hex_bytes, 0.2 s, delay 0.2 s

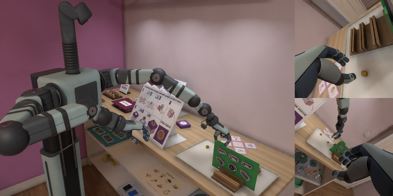R -26 453 759, 31 94 13, 87 -34 35, 25, tips 13 21 104, 18 58 105, 3 58 105, -10 58 102. L 390 601 970, 3 100 -1, -96 3 28, 29, tips 12 -18 105, 20 -60 105, 5 -60 105, -8 -34 56. Base. Camera 690, 0 34 94, 100 0 0

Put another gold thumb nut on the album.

8067FF7FD800800800AFD8008008008008008008008008008008008007FF80380F800800800A1B800800800800800800800800800800800800800800800
